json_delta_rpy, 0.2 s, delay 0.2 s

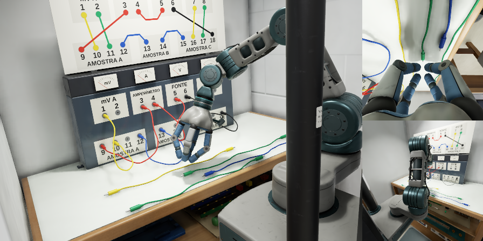R 408 102 68, 0 47 -88, -71 62 33, 20, tips 0 -19 158, 19 0 157, 0 19 158, -19 0 158. Base. Camera -341 549 441, 83 -49 -28, -53 -84 -10

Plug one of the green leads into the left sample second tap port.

{"arm": {"position": {"x": -0.2, "y": 0.4, "z": -15.5}, "rotation": {"roll": 0.0, "pitch": 0.1, "yaw": -0.4}}}
